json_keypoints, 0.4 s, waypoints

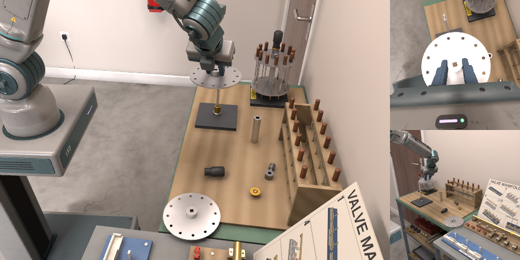R 572 80 268, 15 55 -82, 97 -26 0, 27. Camera 554 -733 691, -4 79 -61, 100 5 0
{"arm": {"points": [553.7, 13.6, 366.1, 549.0, 86.0, 267.6, 594.5, 73.6, 267.7]}}

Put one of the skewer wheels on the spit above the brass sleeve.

{"arm": {"points": [567.9, 137.7, 365.1, 568.2, 209.2, 266.9, 603.8, 199.5, 267.0]}}
